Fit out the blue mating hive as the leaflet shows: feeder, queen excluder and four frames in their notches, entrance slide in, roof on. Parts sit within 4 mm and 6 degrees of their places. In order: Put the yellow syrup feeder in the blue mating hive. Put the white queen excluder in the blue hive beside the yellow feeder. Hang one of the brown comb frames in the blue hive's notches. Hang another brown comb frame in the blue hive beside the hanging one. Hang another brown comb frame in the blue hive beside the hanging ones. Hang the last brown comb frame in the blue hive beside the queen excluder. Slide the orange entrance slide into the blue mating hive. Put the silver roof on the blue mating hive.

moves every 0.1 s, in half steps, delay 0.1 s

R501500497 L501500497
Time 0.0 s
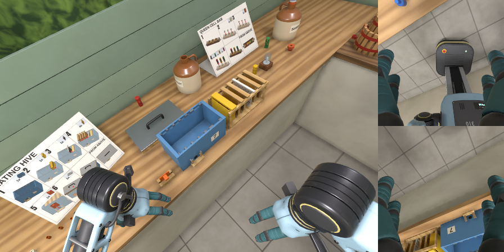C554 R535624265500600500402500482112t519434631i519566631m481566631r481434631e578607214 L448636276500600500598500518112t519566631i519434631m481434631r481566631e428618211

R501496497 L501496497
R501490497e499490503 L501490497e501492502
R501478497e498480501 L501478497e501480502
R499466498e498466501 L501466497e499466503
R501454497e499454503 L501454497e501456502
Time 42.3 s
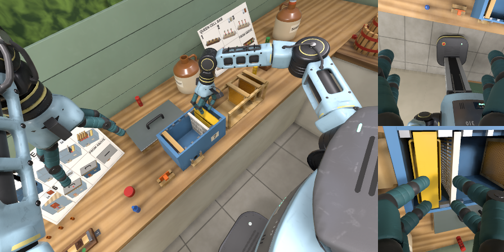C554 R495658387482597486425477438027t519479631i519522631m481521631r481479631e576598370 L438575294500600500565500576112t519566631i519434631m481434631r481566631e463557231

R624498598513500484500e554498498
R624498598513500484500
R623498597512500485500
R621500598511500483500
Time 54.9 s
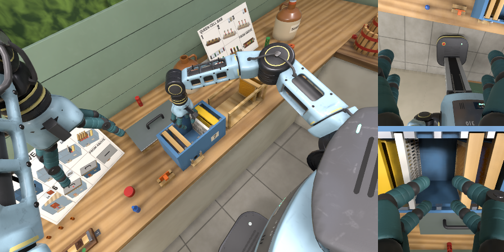C554 R475658370500600500424500435027t519479631i519521631m481521631r481479631e550594362 L438575294500600500565500576112t519566631i519434631m481434631r481566631e463557231

R621498598e603504533
R621500598e598510527
R621500598e594512520
R621500598e588514514
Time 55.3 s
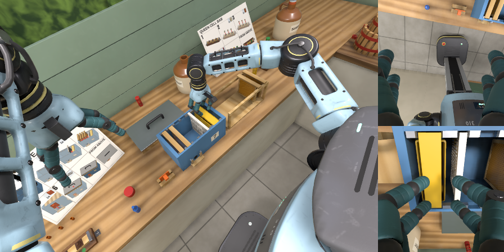C554 R493658385499600500423499436027t519478631i519521631m481521631r481479631e567594368 L438575294500600500565500576112t519566631i519434631m481434631r481566631e463557231

R621500598e582514509
R622500600e577516505
R621500598e568514501
R621500598
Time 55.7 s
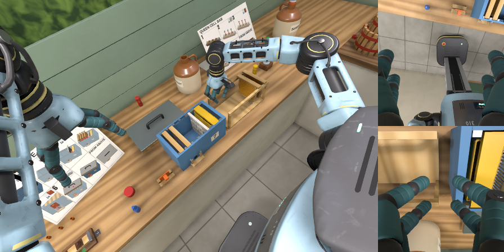C554 R512658401499600500423499436027t519478631i519521631m481521631r481479631e581596370 L438575294500600500565500576112t519566631i519434631m481434631r481566631e463557231

R620500596
R621498598
R621498598
R620500596
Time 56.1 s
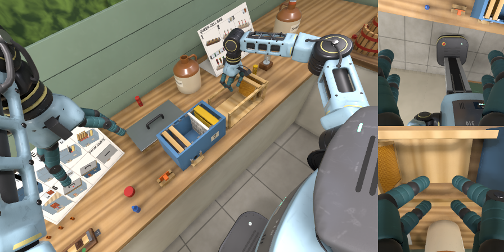C554 R530658416499600499423499436027t519478631i519521631m481521631r481479631e591599369 L438575294500600500565500576112t519566631i519434631m481434631r481566631e463557231

R614504591
R602510584e495510503
R580522565e489506502
R557534544
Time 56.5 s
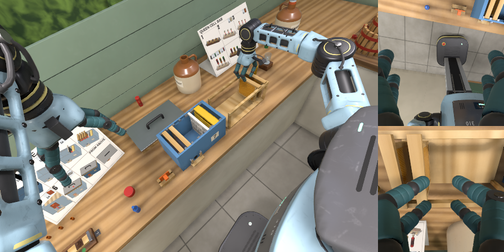C554 R547659431499600499423499436027t519478631i519521631m481521631r481479631e594601369 L438575294500600500565500576112t519566631i519434631m481434631r481566631e463557231

R534540526
R518540512
R508528505
hold
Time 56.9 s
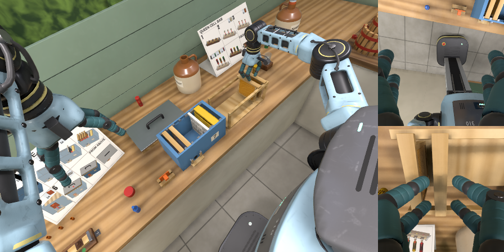C554 R553665435500600499423499436027t519478631i519522631m481521631r481479631e593603370 L438575294500600500565500576112t519566631i519434631m481434631r481566631e463557231

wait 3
R499498496
hold
R499502496
R499508496
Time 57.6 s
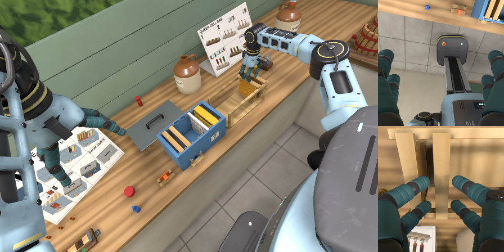C554 R553667436500600500423500436027t519478631i519522631m481521631r481479631e593603370 L438575294500600500565500576112t519566631i519434631m481434631r481566631e463557231

R499516496
R499524496
R499526496
R501526497
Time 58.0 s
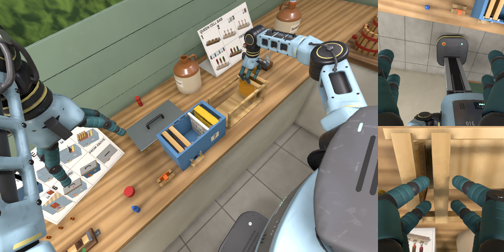C554 R553670436500600500423500436027t519478631i519522631m481521631r481479631e592604370 L438575294500600500565500576112t519566631i519434631m481434631r481566631e463557231

R501520497
hold
hold
hold
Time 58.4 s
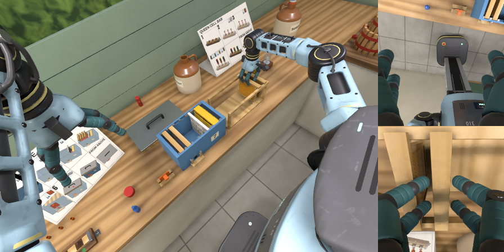C554 R553673436500600500423500436027t519478631i519522631m481521631r481479631e592605370 L438575294500600500565500576112t519566631i519434631m481434631r481566631e463557231

R501498494
hold
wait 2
Rt500504500i500494500m500494500r500504500
hold
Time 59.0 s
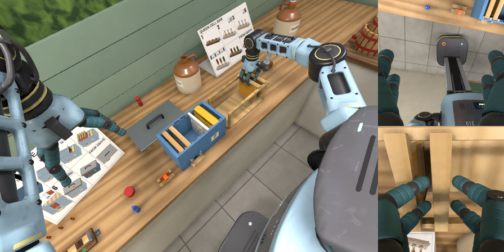C554 R553673435500600500423500436027t519479631i519521631m481521631r481479631e592606370 L438575294500600500565500576112t519566631i519434631m481434631r481566631e463557231

Rt500504500r500504500
Rt500504500i500494499r500504500
Rt500503499i500494498m500494498r500504499
R501498497t500507497i500487495m500487495r500512496
Rt500512495i500480491m500480491r500518492
Rm500480491r500519492
R501490497
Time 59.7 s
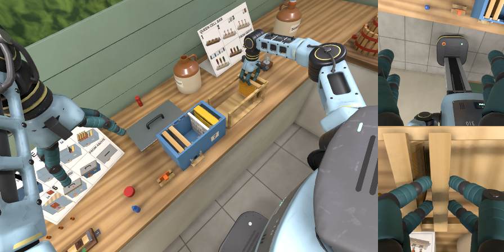C554 R553673436500600500423500436017t519483630i519516631m481516631r481483631e592606370 L438575294500600500565500576112t519566631i519434631m481434631r481566631e463557231

R499476496
R499448496
R499418496
R502388496
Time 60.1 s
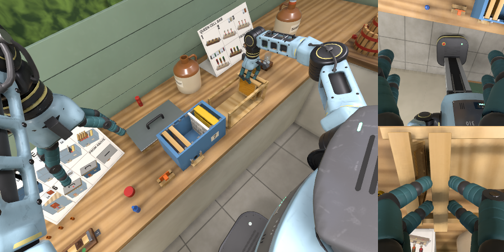C554 R553669436500600500423500436017t519483630i519516631m481515631r481483631e592605370 L438575294500600500565500576112t519566631i519434631m481434631r481566631e463557231

R502368496
R501356494e482452498
R497350492e472446494
R479362478
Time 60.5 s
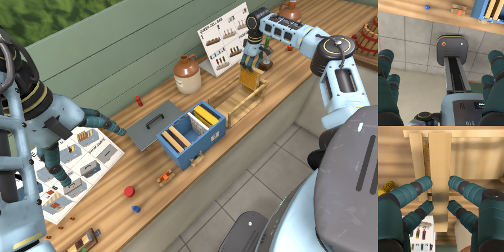C554 R553650436499600500423500436017t519483630i519516631m481515631r481483631e593600369 L438575294500600500565500576112t519566631i519434631m481434631r481566631e463557231

R453386454
R425420432
R406454413
R392478403e486484497
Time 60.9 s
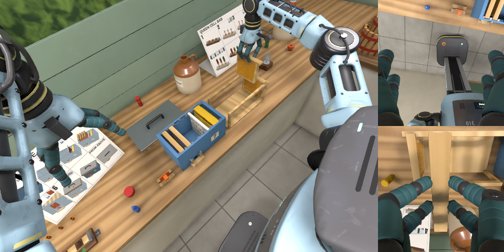C554 R546633430500600501423500436017t519483630i519516631m481515631r481483631e591593368 L438575294500600500565500576112t519566631i519434631m481434631r481566631e463557231

R389492398e480484499
R385498396e468484499
R385500396e460484500
R385500396e450484499
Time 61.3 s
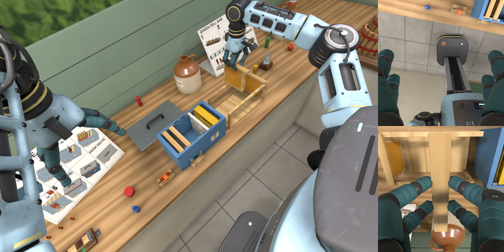C554 R529631415500600501423501436017t519483630i519516631m481515631r481483631e589590368 L438575294500600500565500576112t519566631i519434631m481434631r481566631e463557231

R385500396e441482498
R385500396e433482496
R384500394e425482491
R384500394e419484489
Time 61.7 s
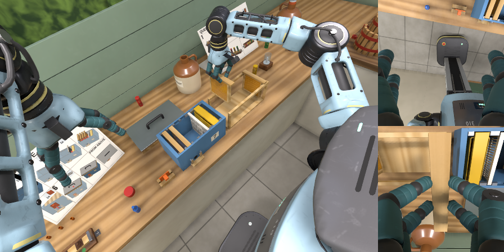C554 R511632400500600501423501436017t519483630i519516631m481515631r481483631e581587367 L438575294500600500565500576112t519566631i519434631m481434631r481566631e463557231

R384500394e411484484
R385500396e405486478
R385500396e400488472
R386502398e397492467
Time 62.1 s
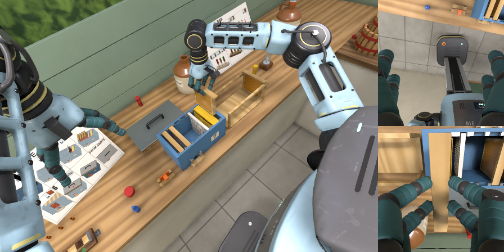C554 R493632385501600501423501436017t519483630i519516631m481515631r481483631e568584365 L438575294500600500565500576112t519566631i519434631m481434631r481566631e463557231

R390502400e396496461
R402510411e406502461
R423522429
R447534448
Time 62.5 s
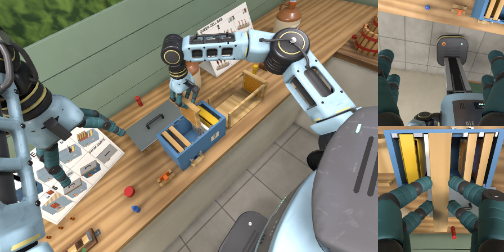C554 R476632370501600500423501436017t519483630i519516631m481515631r481483631e553583360 L438575294500600500565500576112t519566631i519434631m481434631r481566631e463557231

R470540469
R486534485
R496522493
hold
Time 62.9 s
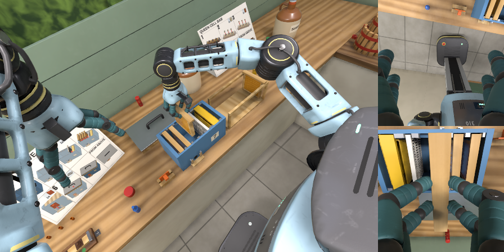C554 R471638366500600500423500436017t519483630i519516631m481515631r481483631e547585358 L438575294500600500565500576112t519566631i519434631m481434631r481566631e463557231

hold
hold
hold
R502510496
R502524496
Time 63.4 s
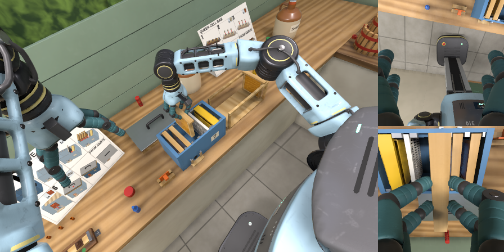C554 R470639365500600500423500436017t519483630i519516631m481515631r481483631e547586358 L438575294500600500565500576112t519566631i519434631m481434631r481566631e463557231

R502548496
R501568497
R502588499e494534509
R502602499e491538508
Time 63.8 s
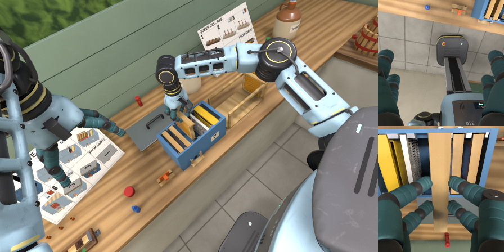C554 R470645365500600500423500436017t519483630i519516631m481515631r481483631e547588359 L438575294500600500565500576112t519566631i519434631m481434631r481566631e463557231

R503602498e493538507
R503592498
R503572498
R503552498
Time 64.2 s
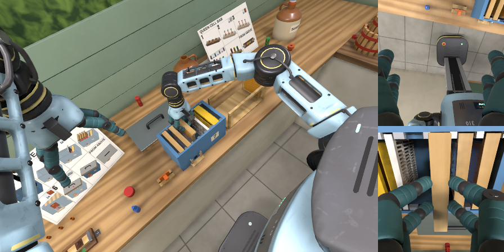C554 R470660365500600500423500436017t519483630i519516631m481515631r481483631e546594360 L438575294500600500565500576112t519566631i519434631m481434631r481566631e463557231

R503530498
hold
R502504499
hold
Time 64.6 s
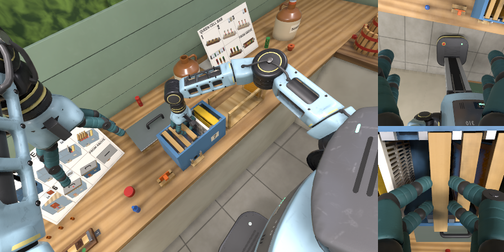C554 R470667365500600500423500436017t519483630i519516631m481515631r481483631e546597361 L438575294500600500565500576112t519566631i519434631m481434631r481566631e463557231

hold
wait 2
R503504498
R502510496
R503516498
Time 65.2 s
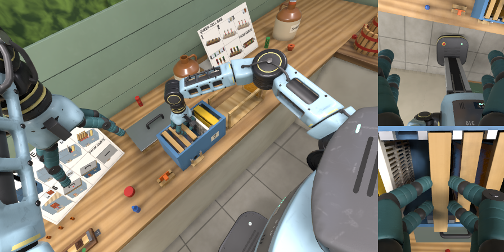C554 R470668365500600500423500436017t519483630i519516631m481515631r481483631e546597361 L438575294500600500565500576112t519566631i519434631m481434631r481566631e463557231

R502520499
R502520499
R502518499
R501512497
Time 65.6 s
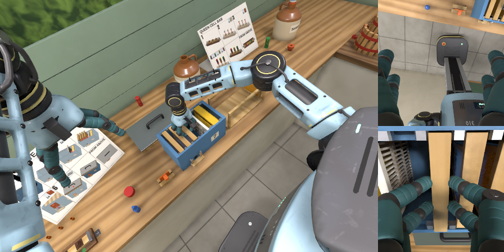C554 R470671365500600500423500436017t519483630i519516631m481515631r481483631e545599361 L438575294500600500565500576112t519566631i519434631m481434631r481566631e463557231

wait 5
Rr500519492
hold
hold
Rt500506498i500491497m500491497r500510496
R502498499t500499500i500499500m500499500r500499500
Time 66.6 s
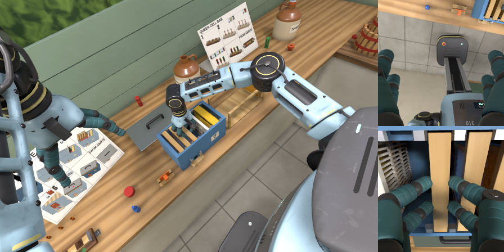C554 R470672365500600500423500436017t519483630i519516631m481515631r481483631e545600361 L438575294500600500565500576112t519566631i519434631m481434631r481566631e463557231

R503496501t500498500i500502500m500502500r500498500
R504490499t500497500i500503500m500503500r500497500
R504470499
R509448503e507476500
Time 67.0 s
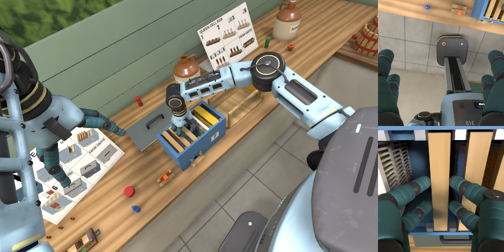C554 R470672365500600500423500436022t519480631i519518631m481518631r481480631e545600361 L438575294500600500565500576112t519566631i519434631m481434631r481566631e463557231

R528428520i500503500m500503500e526464507
R553422542
R580440565
R601464582
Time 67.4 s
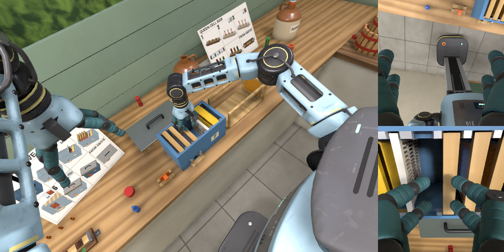C554 R475661369499600500423500436025t519479630i519521631m481521631r481479631e549595362 L438575294500600500565500576112t519566631i519434631m481434631r481566631e463557231

R613484593t500499501e597498532
R621494598e601502527
R622498600e595506522
R624500598r500499500e592512517
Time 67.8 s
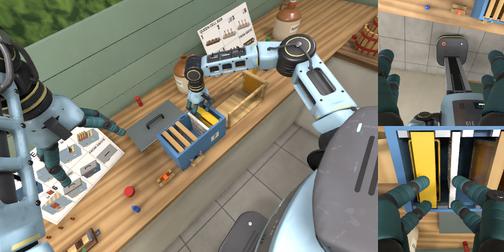C554 R491658384499600500423499436027t519478631i519521631m481521631r481479631e565593367 L438575294500600500565500576112t519566631i519434631m481434631r481566631e463557231

R621498598e586514511
R621498598e581518507
R622498600e573516502
R622498600e567518500
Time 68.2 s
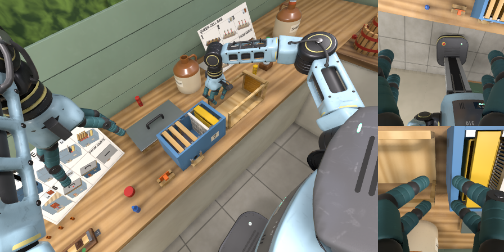C554 R510658399499600500423499436027t519478631i519521631m481521631r481478631e580595370 L438575294500600500565500576112t519566631i519434631m481434631r481566631e463557231

R621500598e556514497
R621500598
R621498598
R621498598
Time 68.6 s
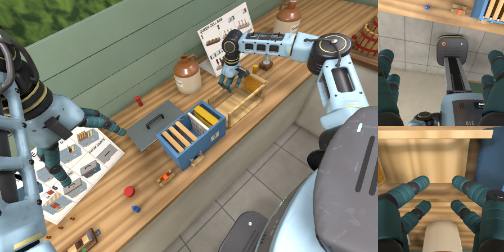C554 R529658415499600499423499436027t519478631i519521631m481521631r481478631e590598369 L438575294500600500565500576112t519566631i519434631m481434631r481566631e463557231

R621498598
R620498596
R615502592
R605508584503502498500e471506507
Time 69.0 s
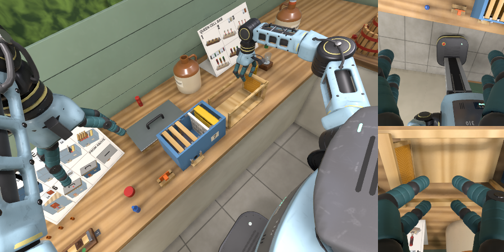C554 R547658431499600499423499436027t519478631i519521631m481521631r481478631e594600369 L438575294500600500565500576112t519566631i519434631m481434631r481566631e463557231

R583522565e468510506
R559532547
R535540528
R519540514
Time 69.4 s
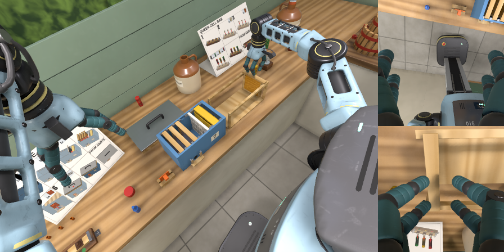C554 R560662441499600499423499436027t519478631i519521631m481521631r481478631e590602370 L438575294500600500565500576112t519566631i519434631m481434631r481566631e463557231

R509530503502500499500
hold
hold
hold
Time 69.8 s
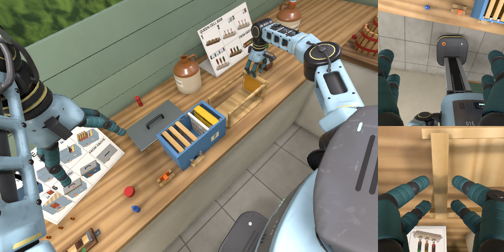C554 R561667442500600500423500436027t519478631i519521631m481521631r481478631e588605370 L438575294500600500565500576112t519566631i519434631m481434631r481566631e463557231

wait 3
R499496496
hold
R498496494
hold
hold
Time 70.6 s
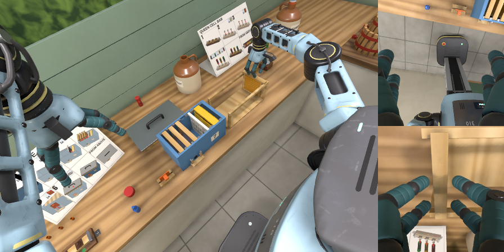C554 R561667442500600500423500436027t519478631i519521631m481521631r481478631e588605370 L438575294500600500565500576112t519566631i519434631m481434631r481566631e463557231

hold
R501504497
R501512497
R501520497
R502526496
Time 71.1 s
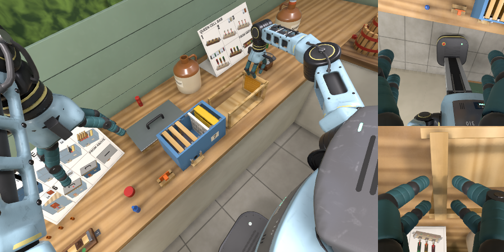C554 R561668442500600500423500436027t519478631i519521631m481521631r481478631e588605370 L438575294500600500565500576112t519566631i519434631m481434631r481566631e463557231

R501526494
R501524494
R501516494
hold
